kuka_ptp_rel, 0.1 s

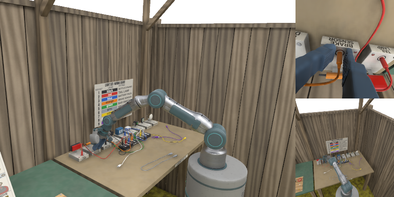R joints -12 58 69 6 28 14, 813 176 884, 42 14 -90, 8 98 19, 20. Torso joints 188. Base. Camera -215 1284 1619, 47 -85 -23, -87 -50 5

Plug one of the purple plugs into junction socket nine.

PTP_REL {A1 -0.21, A2 -1.48, A3 0.71, A4 -1.60, A5 1.47, A6 0.83}
